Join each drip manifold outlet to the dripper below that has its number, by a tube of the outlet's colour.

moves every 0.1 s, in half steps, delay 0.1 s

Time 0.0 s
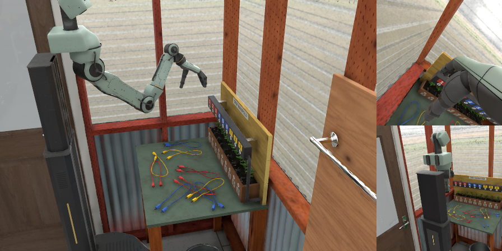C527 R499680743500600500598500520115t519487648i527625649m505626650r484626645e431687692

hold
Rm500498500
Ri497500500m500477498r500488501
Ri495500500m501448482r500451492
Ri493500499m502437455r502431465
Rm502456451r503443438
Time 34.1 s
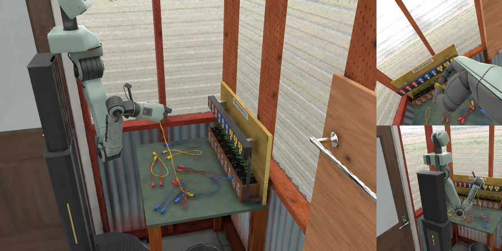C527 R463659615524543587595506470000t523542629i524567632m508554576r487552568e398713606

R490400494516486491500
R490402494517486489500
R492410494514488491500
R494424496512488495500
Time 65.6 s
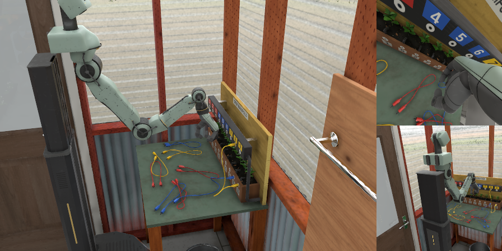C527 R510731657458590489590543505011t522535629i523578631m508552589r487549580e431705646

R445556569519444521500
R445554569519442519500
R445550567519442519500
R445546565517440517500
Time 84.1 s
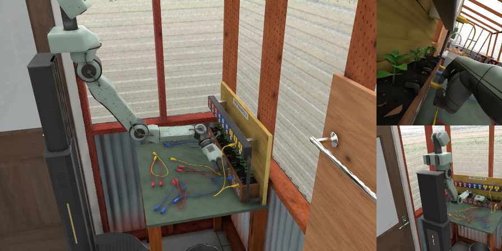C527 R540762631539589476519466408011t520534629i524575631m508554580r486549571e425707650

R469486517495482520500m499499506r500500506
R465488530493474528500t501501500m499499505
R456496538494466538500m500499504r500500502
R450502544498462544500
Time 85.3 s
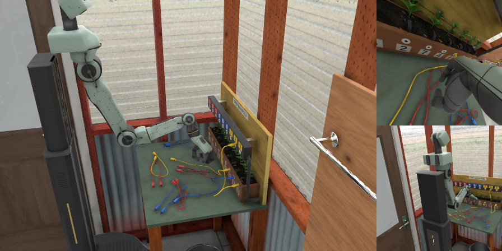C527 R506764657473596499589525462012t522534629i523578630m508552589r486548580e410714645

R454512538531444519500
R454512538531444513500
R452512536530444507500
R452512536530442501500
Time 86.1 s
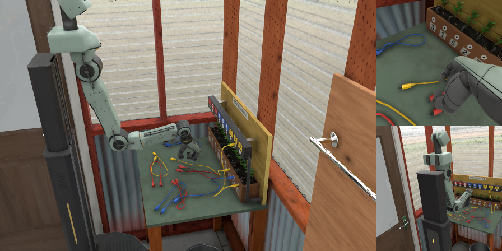C527 R484768674461592507578529556012t522534629i523578630m508552589r486548580e399718640

R450508534529454485500
R457508530525462487500
R465510524521470489500
R473512517516478493500
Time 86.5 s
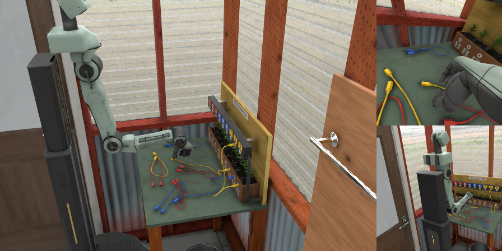C527 R475770681468594512557509581012t522534629i523578630m508552589r486548580e394718639

R484510509510488496500
R492508504
R498506500
hold
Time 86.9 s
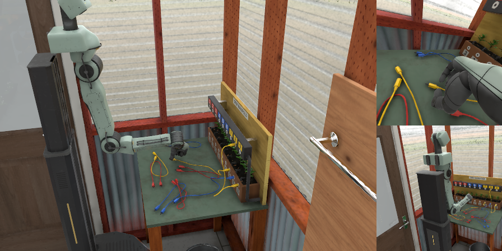C527 R470772684470594516548500587012t522534629i523578630m508552589r486548580e391719639

hold
R498508510500494500500
R493514518500490500500
R493520520500490500500
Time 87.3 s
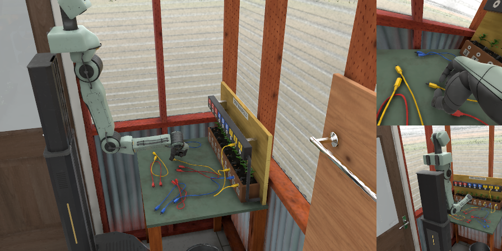C527 R470773685470594515546500589012t522534629i523578630m508552589r486548580e392719639

R497524516500490500500
R498526510500490500500
R498524504502494500500
R498518502502498500500
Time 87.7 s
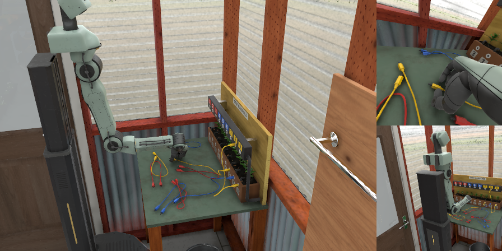C527 R469779688468594513539500592012t522534629i523578630m508552589r486548580e395718640

R500512500
R500506500
R500504500
hold
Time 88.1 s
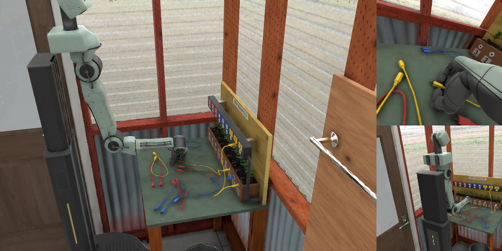C527 R469781688468594514539500592011t523535628i523578630m508552589r486548580e395718640

Rt499501500
hold
Rt499501501
Ri500499501
R500498500t499504500i500495500
R500496502
R502496502t500503500i501495500
R500496500t500502500i500495500
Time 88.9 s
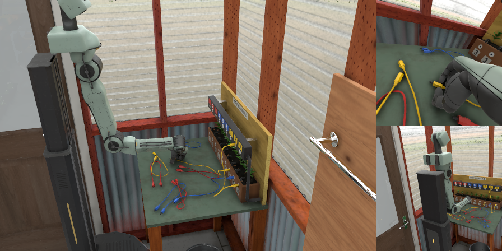C527 R469780688468594514539500592006t522538628i524574630m508552589r486548580e395718640

Ri500495500
R500498500t500502500i500495500
Rt500503500i500495500
R500498500t500504500i500495500
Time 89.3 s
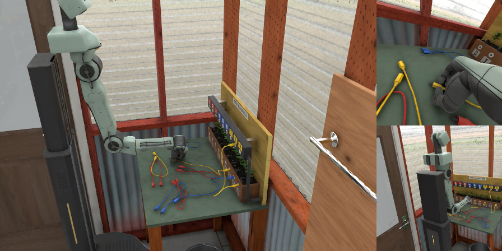C527 R469780688468594514539500592001t522540629i524568631m508552589r486548580e395718640

R500496500t501504498i501496497
R500496500t502513493i503488492m500500497r500500497
R500490500t503520488i505481486m500500496r500500496
R500484500t503522487i504479485m500500496
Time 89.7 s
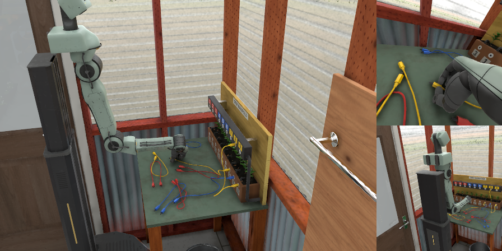C527 R469779688468594514539500592000t523542629i526567631m508553587r486549578e395718640

R500480500t503523486i504477484m500500496r500500497
R500480500m500500496r500500497
R500486500m500500496r500500497
R500494500m500500496r500501497
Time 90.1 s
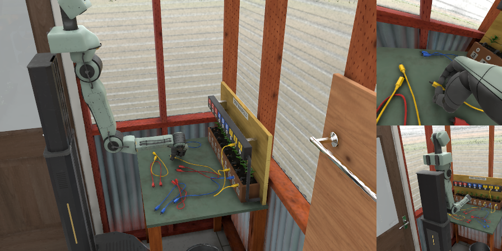C527 R469775688469594514539500592000t523542629i525567631m508553582r486549574e395718640

R500498500m500500496r500501497
hold
Rm500501497r500501497
hold
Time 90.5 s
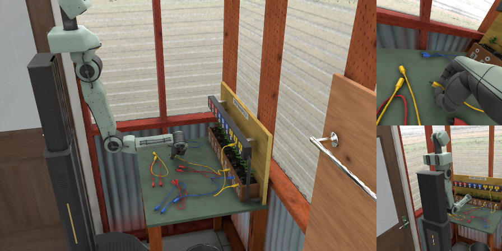C527 R469774688468594514539500592000t523542629i525567631m508553578r486550571e395718640

R500498498
R504484494496502502500r500502499
R509470486494506502500
R519460473490516506500
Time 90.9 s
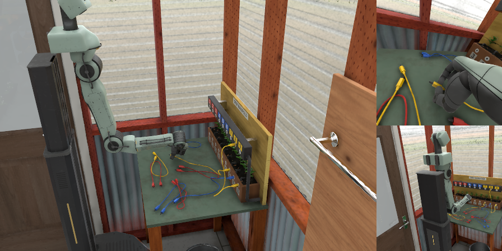C527 R470772687468594512540502592000t523542629i525567631m508554576r486552568e395718640

R530454455484528509500
R541448440477538511500
R547446430473548513500
R547448428475554511500
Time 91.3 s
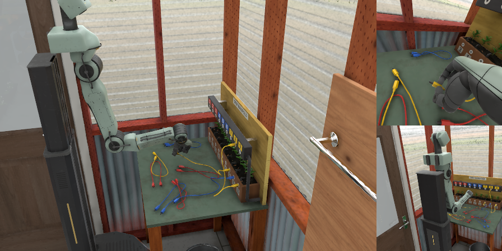C527 R477761676464593508560516578000t523542629i525567631m508554576r486552568e399718639

R547450430478558509500
R545450432480558505500
R543450432482558503500
R543450432484560501500
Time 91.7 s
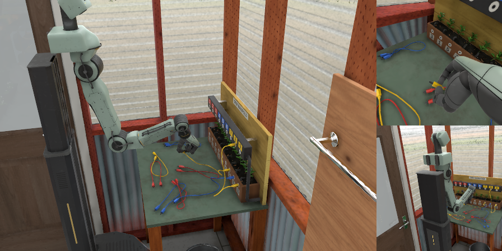C527 R487750660463592510586530541000t523542629i525567631m508554576r486552568e403716637

R543448432486560497500
R541446432488560493500
R541444430488560491500
R539442428488560491500
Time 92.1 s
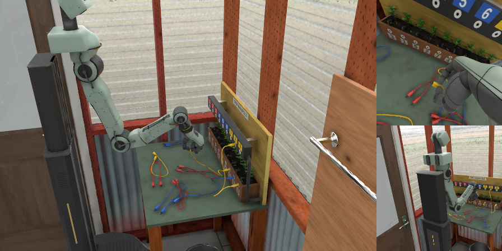C527 R497738645472594518595530495000t523542629i525567632m508554576r486552568e408715636

R539442428490560490500
R540446426493560488500
R542448424495560486500
R546452424497560486500
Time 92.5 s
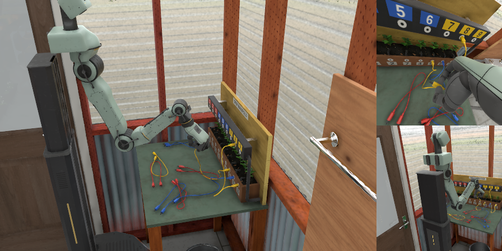C527 R505727631487597522587522456000t523542629i525567632m508554576r486552568e413714634

R552456422497560486500
R558464423499558486500
R564470425499556484500
R571480427501554484500
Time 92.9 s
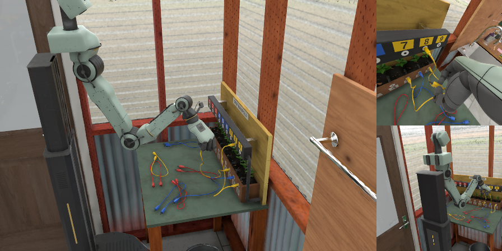C527 R519717612510597522557513419000t523542629i525567632m508554576r486552568e425708631

R575488433501550486500
R573496445501540488500
R566500459500530490500
R553504476500520492500
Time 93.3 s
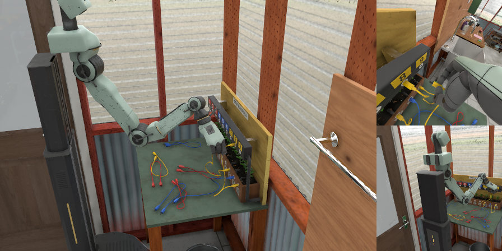C527 R535714598526595518527511404000t523542629i525567632m508554576r486552568e436701628

R541504490500512494500
R526502497
R514500501
hold
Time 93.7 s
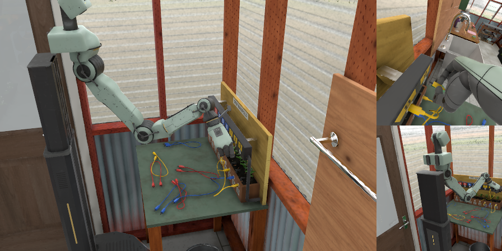C527 R543715596530594516520510403000t523542629i525567632m508554576r486552568e440698628

hold
hold
hold
hold
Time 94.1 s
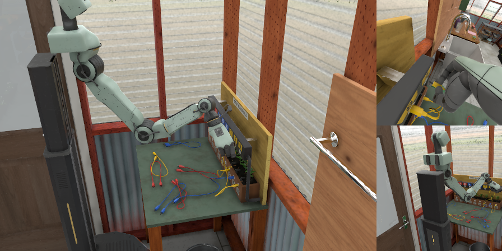C527 R543715596531594516520510403000t523542629i525567632m508554576r486552568e440698628

hold
R504502502
R510502502
R512500503
R512500503
R510500502t502523487i505477483
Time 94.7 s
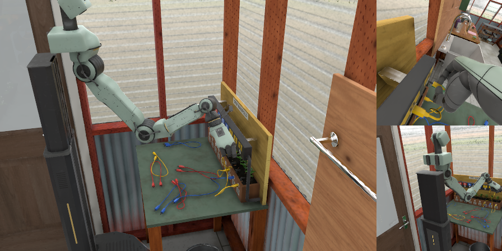C527 R545715596530594516520510403000t523542629i525567632m508554576r486552568e441697628

R510498502
R510498502
R510498502
hold
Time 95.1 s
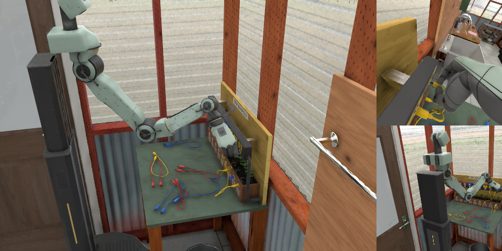C527 R547715597530594516520510403000t522542629i525567632m508554576r486552568e443696628

hold
hold
R506496500
R508494500
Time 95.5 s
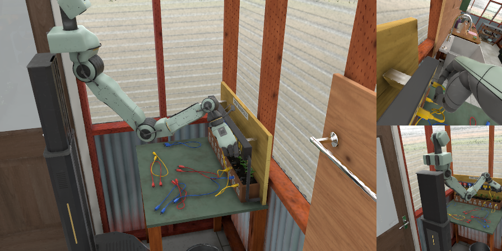C527 R547715597530594516520510403000t522542629i525567632m508554576r486552568e443696628

R510494500
R514494503
R518494505
R522494505
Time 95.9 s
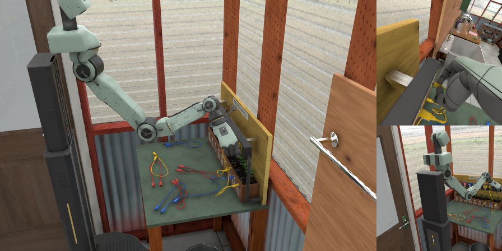C527 R549714597530594516520510403000t520543628i525567632m508554576r486552568e444695628

R524496507t506522488i505476481
R522496507
R522496505500500498500t507522487i505476483
R522496505
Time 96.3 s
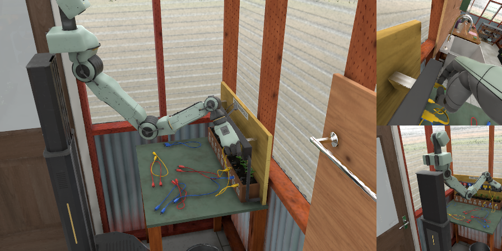C527 R550714597530594516519510402000t518543628i525567632m508554576r486552568e446693628

hold
R520496505
hold
hold
R512498503
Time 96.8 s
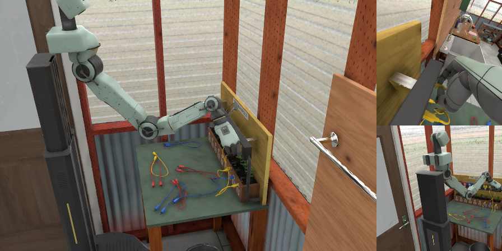C527 R551714597530594516519510402000t517543628i524567633m508554576r486552568e446693628

R506500500
R500502498
R498502498
R498502500
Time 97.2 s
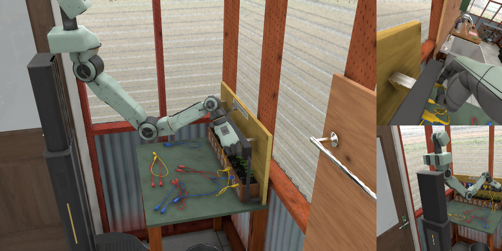C527 R550714597531594516520510402000t517543628i525567633m508554576r486552568e445694628

R498502500
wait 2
R500502500t503512494i502487492
R502502500t499500500i500499500
Rt500499500i501500500
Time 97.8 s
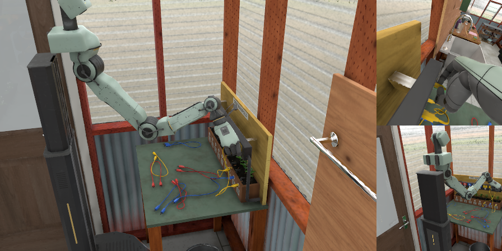C527 R550714597531594516520510402000t517542628i524567632m508554576r486552568e445694628

Ri500501500
Rt501499500i500502500
R500502500
R496498500t501495500i500506500m500500501r500500501
R492494500t502490501i499511498m500499506r500498505
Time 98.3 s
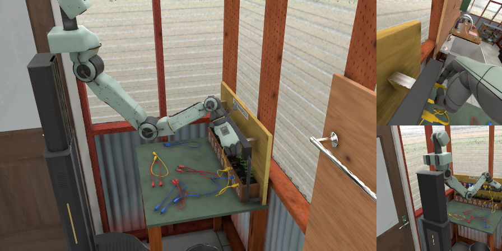C527 R550714597531594516520510402004t518540628i525571633m508554576r486552568e445694628

R484486499500496502500t503491501i499508498m500500507r500499506
R474478501498488504500t503497501m500500507r500499506
R460472508496476510500t502502500i499500500m500500507r500499506
R445472519493462516500t501503500m500499506r500498505
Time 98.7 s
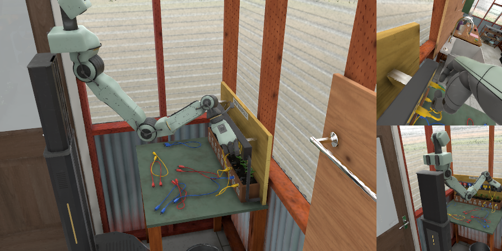C527 R544710598525595517529509405014t522533629i523579631m508553585r486550576e442696628

R435480529491450520500i500499500r500498504
R430492537491442522500
R432504541491438522500
R438514543493436522500
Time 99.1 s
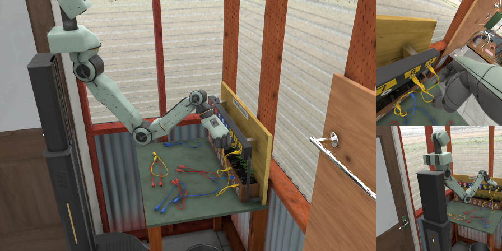C527 R528708606504599516564509424011t522535629i523578631m508552589r486548580e436701628

R442524545495436522500
R446530546495434522500
R450536546499434520500
R452544548503436518500
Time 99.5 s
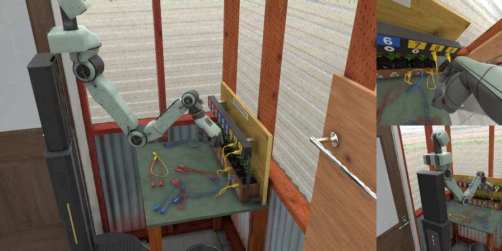C527 R515714615483598508591519463011t522535629i523578631m508552589r486548580e429705629

R454552548505436518500
R456558550509436518500
R458564550513436517500
R460568550517436515500
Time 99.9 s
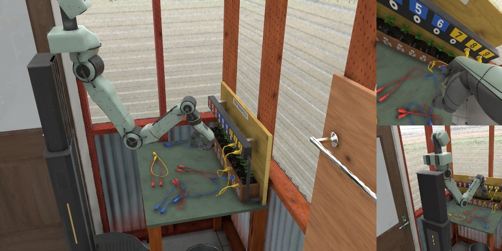C527 R506725624469595501595531504011t522535629i523578631m508552589r486548580e425708630

R460574550519438513500
R460578550524440511500
R458580550528440507500
R456584552532440502500
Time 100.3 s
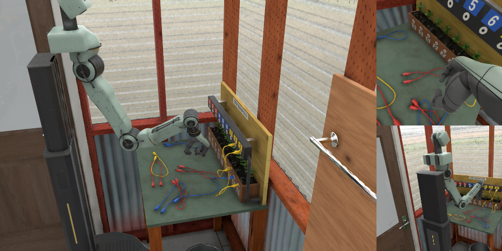C527 R496741635461592498578534552011t522535629i523578631m508552589r486548580e420711630

R453588554534444496500
R451590556536448492500
R454584552533458490500
R460572544527470489500
